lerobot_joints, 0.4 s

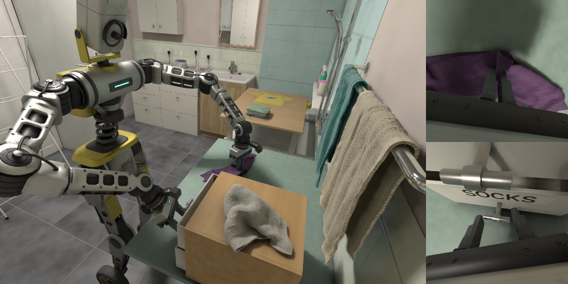R joints 77 55 -115 109 -157 37 -105, 486 -201 869, 60 22 -77, 34 -94 0, 50. L joints 83 25 -118 59 -79 59 10, 551 216 841, 2 0 -100, -39 -92 0, 6. Torso joints 479. Base. Camera 733 -631 1466, -31 81 -50, 92 38 4
{"right_j1.pos": 76.9, "right_j2.pos": 54.6, "right_j3.pos": -115.4, "right_j4.pos": 109.4, "right_j5.pos": -157.5, "right_j6.pos": 37.2, "right_j7.pos": -105.2, "right_grip.pos": 46, "left_j1.pos": 83.2, "left_j2.pos": 25.4, "left_j3.pos": -118.5, "left_j4.pos": 59.2, "left_j5.pos": -78.9, "left_j6.pos": 59.1, "left_j7.pos": 9.7, "left_grip.pos": 6, "t1.pos": 479.4, "forward.pos": 0.0, "left.pos": 0.0, "turn_left.pos": 0.0}

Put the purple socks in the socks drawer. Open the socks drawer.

{"right_j1.pos": 75.7, "right_j2.pos": 60.3, "right_j3.pos": -117.2, "right_j4.pos": 123.4, "right_j5.pos": -157.6, "right_j6.pos": 47.3, "right_j7.pos": -104.6, "right_grip.pos": 27, "left_j1.pos": 95.7, "left_j2.pos": 32.6, "left_j3.pos": -118.2, "left_j4.pos": 75.1, "left_j5.pos": -82.0, "left_j6.pos": 62.9, "left_j7.pos": 20.9, "left_grip.pos": 5, "t1.pos": 479.7, "forward.pos": -0.1, "left.pos": 0.0, "turn_left.pos": 0.0}
